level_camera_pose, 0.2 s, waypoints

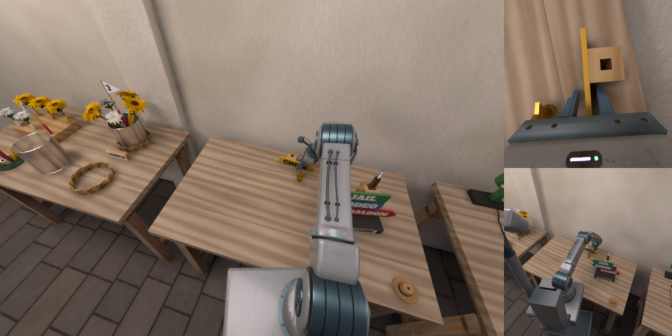R 251 783 716, -35 92 17, 41 -1 91, 33. Base. Camera 804, 0 75 66, 100 0 0
R563696429465592517541499591033 B500500500

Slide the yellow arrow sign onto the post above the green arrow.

R563696429465592517541499591002
